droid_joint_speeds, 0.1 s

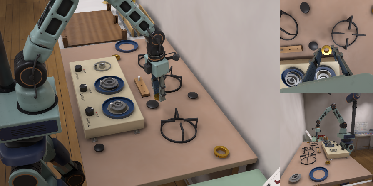R joints -3 29 1 111 1 34 -8, 518 32 131, 12 2 -99, 18 -98 0, 39. Torso joints 398. Base. Camera 125 -1054 966, 22 78 -59, 96 -27 0

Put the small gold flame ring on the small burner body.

[-0.18, -0.61, 0.00, 0.94, -0.02, -0.33, 0.21, 0.79, 0.000, 0.000, 0.000, 0.00]
